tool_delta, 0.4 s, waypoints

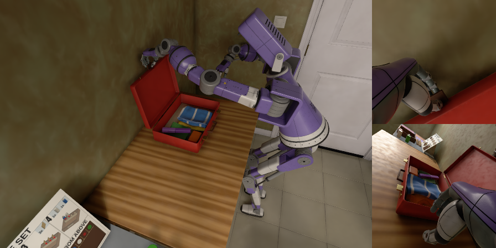R 214 827 1342, -12 98 -12, -73 -17 -67, 40, tips 15 19 125, 21 74 125, 4 74 125, -13 75 122. L -233 610 1192, -26 94 22, 86 33 -38, 9, tips 15 -32 124, 21 -57 125, 4 -55 125, -13 -55 122. Base. Camera 1009, -2 67 74, 100 3 0

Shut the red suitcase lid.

R500500500500500500499t500500500i500500500m500500500r500500500 L500502502500500500495t500497499i500503499m500503500r500504500 B500500500
